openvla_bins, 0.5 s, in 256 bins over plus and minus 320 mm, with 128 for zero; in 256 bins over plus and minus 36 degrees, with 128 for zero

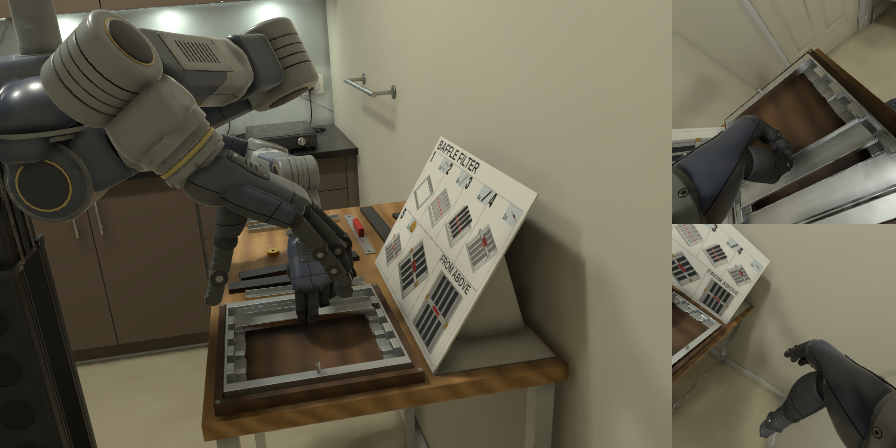R -56 57 541, 7 94 34, 98 -12 14, 96, tips 15 -12 123, 21 106 124, 4 106 125, -13 107 122, -28 104 102. L -51 154 979, 3 85 52, -22 -50 84, 0, tips 14 -42 124, 23 -53 125, 7 -54 125, -10 -43 56, -22 -41 51. Base. Camera 1370, -7 -94 -34

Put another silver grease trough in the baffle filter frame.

128 128 128 128 128 128 255 128 128 128 128 128 128 128 128 128 128 128 128 128 128 128 128 131 127 105 131 124 0 128 128 128 128 128 128 128 128 128 128 128 128 128 128 128 128 128 128
